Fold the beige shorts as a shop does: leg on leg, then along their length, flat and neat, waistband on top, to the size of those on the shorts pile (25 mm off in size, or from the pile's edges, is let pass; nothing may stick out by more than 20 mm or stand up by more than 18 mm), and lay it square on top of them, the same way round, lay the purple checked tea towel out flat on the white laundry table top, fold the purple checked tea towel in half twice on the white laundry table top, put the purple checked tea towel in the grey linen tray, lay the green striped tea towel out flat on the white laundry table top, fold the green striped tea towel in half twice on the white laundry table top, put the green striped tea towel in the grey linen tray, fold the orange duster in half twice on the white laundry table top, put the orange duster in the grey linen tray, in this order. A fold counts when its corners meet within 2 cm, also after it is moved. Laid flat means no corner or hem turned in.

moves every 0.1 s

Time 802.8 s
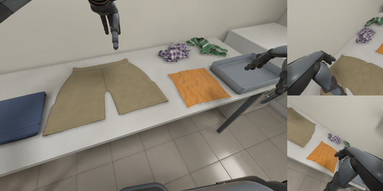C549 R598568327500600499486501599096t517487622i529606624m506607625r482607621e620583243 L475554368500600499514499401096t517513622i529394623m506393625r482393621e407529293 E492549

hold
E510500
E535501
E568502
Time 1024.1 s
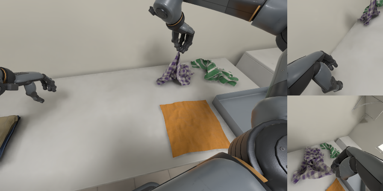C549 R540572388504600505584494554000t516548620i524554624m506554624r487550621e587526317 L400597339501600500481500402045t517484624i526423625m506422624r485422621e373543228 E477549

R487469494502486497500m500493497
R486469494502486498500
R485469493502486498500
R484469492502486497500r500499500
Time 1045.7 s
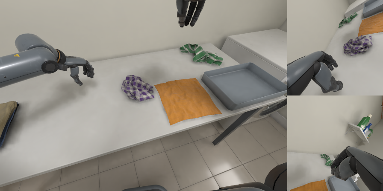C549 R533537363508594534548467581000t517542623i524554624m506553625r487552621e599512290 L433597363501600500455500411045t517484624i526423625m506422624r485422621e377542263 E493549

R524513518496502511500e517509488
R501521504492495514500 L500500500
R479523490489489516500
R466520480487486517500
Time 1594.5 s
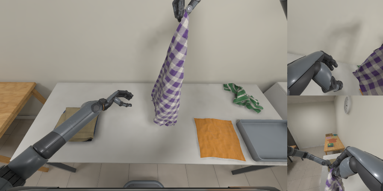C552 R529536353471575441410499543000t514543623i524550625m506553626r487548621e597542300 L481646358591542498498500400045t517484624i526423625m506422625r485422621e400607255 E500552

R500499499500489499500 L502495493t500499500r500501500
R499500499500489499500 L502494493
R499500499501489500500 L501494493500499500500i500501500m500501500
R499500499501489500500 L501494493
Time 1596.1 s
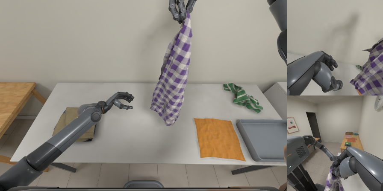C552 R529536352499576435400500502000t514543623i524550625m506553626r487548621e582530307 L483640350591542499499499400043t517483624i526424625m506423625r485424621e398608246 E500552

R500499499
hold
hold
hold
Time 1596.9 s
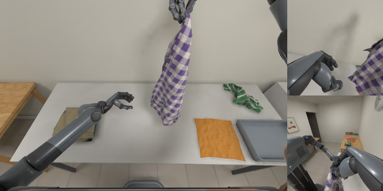C552 R529536352498576435400500502000t514543623i524550625m506553626r487548621e582530307 L483640350591542499499500400043t517483624i526424625m506423625r485424621e398608246 E500552

hold
hold
hold
hold
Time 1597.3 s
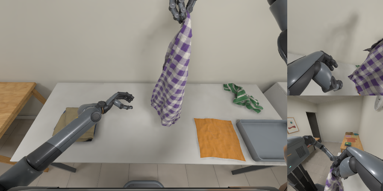C552 R529536352498576435400500502000t514543623i524550625m506553626r487548621e582530307 L483640350591542499499500400043t517483624i526424625m506423625r485424621e398608246 E500552

hold
hold
hold
hold
hold
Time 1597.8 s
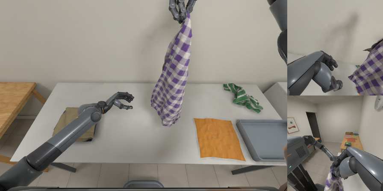C552 R529536352498576435400500502000t514543623i524550625m506553626r487548621e582530307 L483640350591542499499500400043t517483624i526424625m506423625r485424621e398608246 E500552

hold
hold
hold
hold
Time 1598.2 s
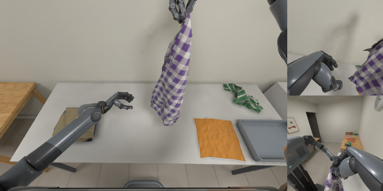C552 R529536352498576435400500502000t514543623i524550625m506553626r487548621e582530307 L483640350591542499499500400043t517483624i526424625m506423625r485424621e398608246 E500552

hold
hold
hold
hold
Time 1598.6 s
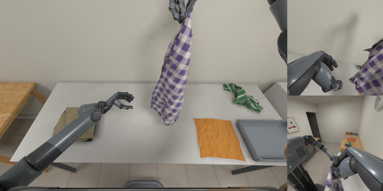C552 R529536352498576435400500502000t514543623i524550625m506553626r487548621e582530307 L483640350591542499499500400043t517483624i526424625m506423625r485424621e398608246 E500552

hold
hold
hold
hold
hold
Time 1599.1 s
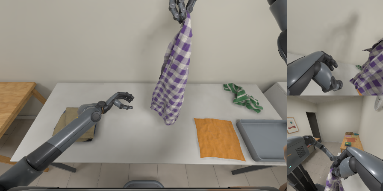C552 R529536352498576435400500502000t514543623i524550625m506553626r487548621e582530307 L483640350591542499499500400043t517483624i526424625m506423625r485424621e398608246 E500552

L506499499t500501500r500499500
L513499498t500502500i500498500m500498500r500498500
L521499497
L527499496t500502500r500498500
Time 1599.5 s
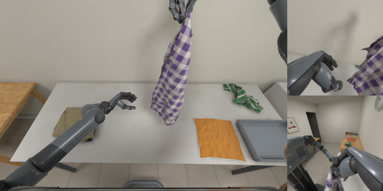C552 R529536352499576435400500502000t514543623i524550625m506553626r487548621e582530307 L487640349591542499499500400044t517483624i526423625m506423625r485423621e402611246 E500552

L529499496t500503500i500498500m500498500r500497500
L528500497501501500500r500498500
L528501498t500503500i500498500m500498500r500498500
L526501500500500500500t500501500
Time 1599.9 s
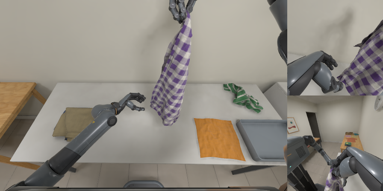C552 R529536352499576435400500502000t514543623i524550625m506553626r487548621e582530307 L501640348591542498498500400050t517486624i526421625m506420625r484420621e412617246 E500552

L526505500
L526508499
L523510499
L519511499
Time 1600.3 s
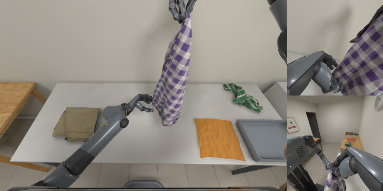C552 R529536352499576435400500502000t514543623i524550625m506553626r487548621e582530307 L512643347591542498498500400051t517487624i527420625m506419625r484420621e422621246 E500552

L514510499
L509507500
L504503500
hold
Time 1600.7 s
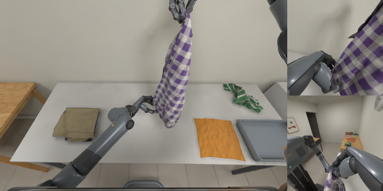C552 R529536352499576435400500502000t514543623i524550625m506553626r487548621e582530307 L517646347591542498498500400051t517487624i527420625m506419625r484420621e426622246 E500552

hold
hold
hold
hold
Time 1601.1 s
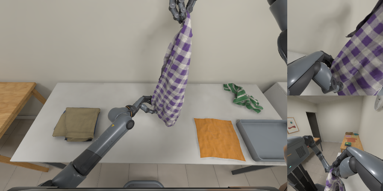C552 R529536352498576435400500502000t514543623i524550625m506553626r487548621e582530307 L517646347591542498498500400051t517487624i527420625m506419625r484420621e426622246 E500552

hold
hold
hold
hold
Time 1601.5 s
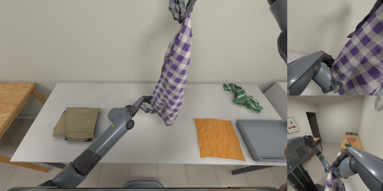C552 R529536352498576435400500502000t514543623i524550625m506553626r487548621e582530307 L517646347591542498498500400051t517487624i527420625m506419625r484420621e426622246 E500552

hold
hold
hold
hold
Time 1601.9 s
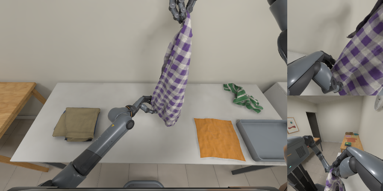C552 R529536352498576435400500502000t514543623i524550625m506553626r487548621e582530307 L517646347591542498498500400051t517487624i527420625m506419625r484420621e426622246 E500552

hold
hold
hold
hold
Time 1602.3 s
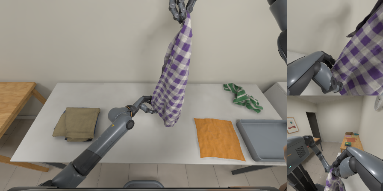C552 R529536352498576435400500502000t514543623i524550625m506553626r487548621e582530307 L517646347591542498498500400051t517487624i527420625m506419625r484420621e426622246 E500552

hold
hold
hold
hold
